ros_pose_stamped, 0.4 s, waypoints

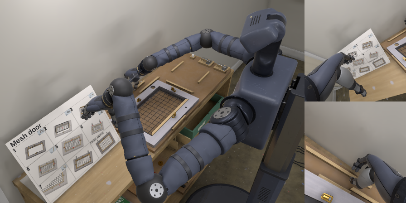R 677 -71 929, 5 0 -100, 100 -7 5, 22, tips 15 28 124, 24 65 125, 6 65 125, -10 40 66, -21 39 60. L 481 374 1169, 0 0 -100, -100 0 0, 96, tips 15 12 123, 21 -106 124, 4 -106 125, -13 -107 122, -28 -104 102. Base. Camera -81 951 1954, 39 -64 -66, -85 -52 0
right_pose: {position: {x: 0.6774, y: -0.0710, z: 0.9290}, orientation: {x: 0.732, y: 0.681, z: 0.018, w: 0.017}}
right_gripper: {position: 0.0216}
right_thumb: {thumb_x: 0.0150, thumb_y: 0.0284, thumb_z: 0.1243}
right_index: {index_x: 0.0239, index_y: 0.0650, index_z: 0.1253}
right_middle: {middle_x: 0.0064, middle_y: 0.0651, middle_z: 0.1253}
right_ring: {ring_x: -0.0097, ring_y: 0.0400, ring_z: 0.0660}
right_little: {little_x: -0.0211, little_y: 0.0387, little_z: 0.0598}
left_pose: {position: {x: 0.4813, y: 0.3735, z: 1.1685}, orientation: {x: 0.708, y: -0.707, z: 0.000, w: 0.000}}
left_gripper: {position: 0.0960}
left_thumb: {thumb_x: 0.0151, thumb_y: 0.0120, thumb_z: 0.1231}
left_index: {index_x: 0.0211, index_y: -0.1057, index_z: 0.1242}
left_middle: {middle_x: 0.0040, middle_y: -0.1062, middle_z: 0.1253}
left_ring: {ring_x: -0.0125, ring_y: -0.1069, ring_z: 0.1215}
left_little: {little_x: -0.0281, little_y: -0.1044, little_z: 0.1022}
base: {forward: 0.0000, left: 0.0000, turn_left: 0.000}

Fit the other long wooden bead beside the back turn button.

right_pose: {position: {x: 0.6822, y: -0.0703, z: 0.8952}, orientation: {x: 0.732, y: 0.681, z: 0.017, w: 0.022}}
right_gripper: {position: 0.0222}
right_thumb: {thumb_x: 0.0147, thumb_y: 0.0281, thumb_z: 0.1241}
right_index: {index_x: 0.0239, index_y: 0.0648, index_z: 0.1255}
right_middle: {middle_x: 0.0064, middle_y: 0.0652, middle_z: 0.1254}
right_ring: {ring_x: -0.0098, ring_y: 0.0401, ring_z: 0.0662}
right_little: {little_x: -0.0216, little_y: 0.0388, little_z: 0.0592}
left_pose: {position: {x: 0.4815, y: 0.3737, z: 1.1683}, orientation: {x: 0.708, y: -0.707, z: 0.000, w: 0.000}}
